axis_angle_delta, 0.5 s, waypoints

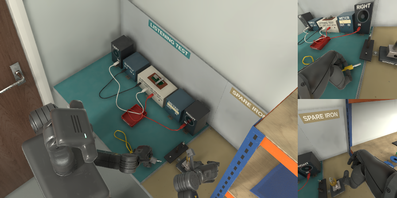R 496 -118 1004, 32 56 -77, 87 -50 0, 11, tips 17 29 106, 18 65 108, 6 44 75, -10 40 66, -22 39 59. L 374 69 806, 32 -26 -91, -62 -79 1, 1, tips 18 -35 106, 19 -57 107, 7 -45 63, -10 -42 56, -22 -42 51. Base. Camera -63 -465 2311, 34 46 -82, 85 -53 5

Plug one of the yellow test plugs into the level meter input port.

right position: 0.0 0.0 0.0; gripper: 1.1; thumb: 0.0 -0.1 0.0; index: 0.0 -0.1 0.0; middle: 0.0 0.0 0.0; ring: 0.0 0.0 0.1; little: 0.0 0.0 0.0
left position: 3.9 3.0 5.6; rotation: -0.91 -0.19 0.37 17.0; gripper: 0.0; thumb: 0.0 -0.9 -0.5; index: 0.1 0.8 -0.5; middle: 0.0 0.0 -0.1; ring: 0.0 -0.1 -0.1; little: 0.0 -0.1 -0.1
base: 0.0 0.0 0.0
